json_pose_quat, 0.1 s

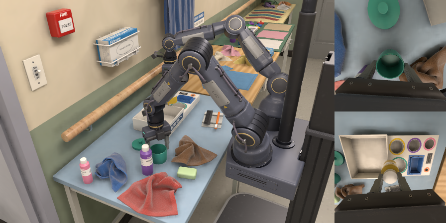R 566 -70 190, -1 0 -100, 18 -98 0, 39. L 426 275 54, 0 0 -100, -50 -87 0, 75. Base. Camera -179 1089 830, 48 -72 -50, -84 -54 -4
{"right": {"position": [0.566, -0.070, 0.190], "rotation": [0.002, 0.996, 0.089, -0.005], "gripper": 0.039}, "left": {"position": [0.426, 0.275, 0.054], "rotation": [0.002, 0.966, -0.258, -0.001], "gripper": 0.075}, "base": [0.000, 0.000, 0.000]}

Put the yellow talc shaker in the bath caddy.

{"right": {"position": [0.612, -0.085, 0.188], "rotation": [0.002, 0.996, 0.089, -0.001], "gripper": 0.034}, "left": {"position": [0.426, 0.275, 0.053], "rotation": [0.000, 0.966, -0.259, 0.000], "gripper": 0.072}}
